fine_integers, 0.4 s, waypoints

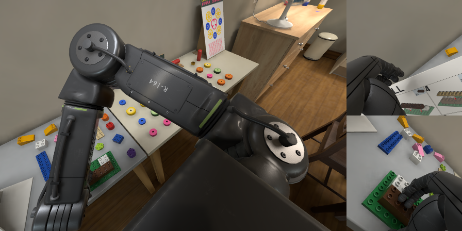R 365 78 38, 2 0 -100, 100 -8 2, 41, tips 12 12 105, 20 66 105, 5 65 105, -8 34 55, -18 33 50. L 488 331 316, 0 0 -100, -100 0 0, 81, tips 13 10 103, 18 -89 104, 3 -90 105, -11 -90 102, -24 -88 86. Base. Head -46 52. Camera 103 -52 519, 43 -45 -78, -72 -69 0
36453,7762,3801,22994,21145,264,4095,1233,1203,10472,1999,6598,10529,538,6517,10514,-818,3376,5541,-1759,3293,4986,48773,33092,31567,22199,-22182,-7,8060,1263,1035,10330,1773,-8904,10425,337,-8954,10525,-1054,-9012,10210,-2366,-8787,8574,0,0,0,-8077,9020

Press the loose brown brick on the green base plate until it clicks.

36500,7706,5246,23086,21268,37,4275,1221,1219,10471,1941,6761,10558,541,6699,10555,-820,3377,5540,-1754,3230,4983,48768,33048,31657,22207,-22192,-9,8060,1263,1035,10330,1773,-8904,10425,337,-8954,10525,-1054,-9012,10210,-2366,-8787,8574,10,-2,-1,-8069,9020
